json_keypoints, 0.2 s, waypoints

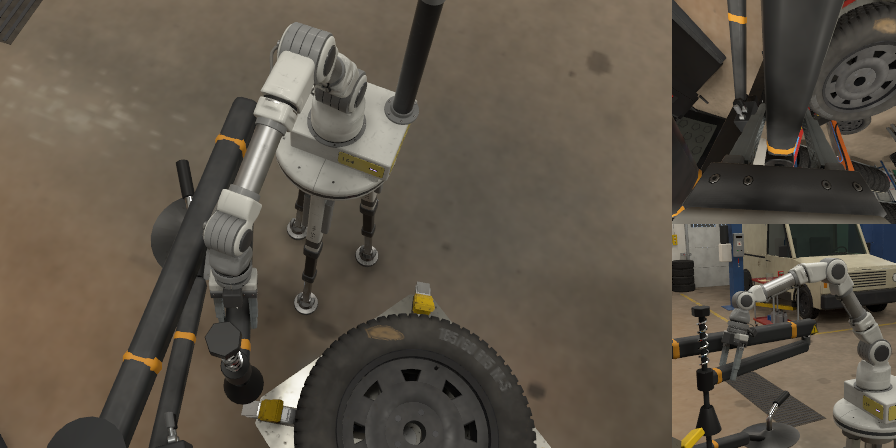R 616 23 1235, 32 13 -94, -40 92 0, 47. Camera 861 247 2378, -40 -10 -91, -37 93 6
{"arm": {"points": [578.1, 6.9, 1347.7, 629.4, -8.0, 1235.1, 602.7, 54.0, 1235.0]}}

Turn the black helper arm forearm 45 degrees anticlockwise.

{"arm": {"points": [578.3, 6.6, 1347.4, 627.2, -2.8, 1234.7, 605.0, 48.5, 1234.7]}}
